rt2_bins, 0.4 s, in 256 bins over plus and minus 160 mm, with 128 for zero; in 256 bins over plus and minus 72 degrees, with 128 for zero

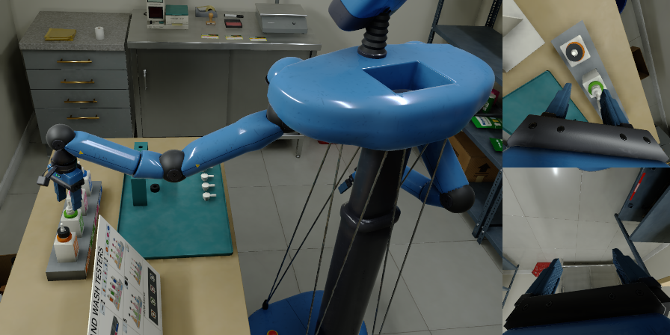R 211 -215 18, 52 0 -85, 0 100 0, 94. L 272 819 203, 2 5 -100, 84 54 4, 54. Base. Camera -945 867 1160, 72 -39 -58, -43 -90 7

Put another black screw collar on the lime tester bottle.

0 128 128 128 128 128 128 0 181 68 120 148 130 117 108 128 128 128
